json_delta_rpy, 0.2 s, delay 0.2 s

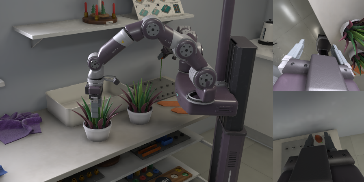R 184 -875 203, 45 -54 -71, -77 -64 0, 39. L 523 237 284, 0 0 -100, 0 -100 0, 94. Base. Camera 322 1527 922, 2 -92 -39, -100 -3 2

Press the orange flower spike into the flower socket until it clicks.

{"right": {"position": {"x": -0.1, "y": 0.6, "z": -0.1}, "rotation": {"roll": 0.2, "pitch": 0.2, "yaw": -0.1}, "grip": 0.00}}
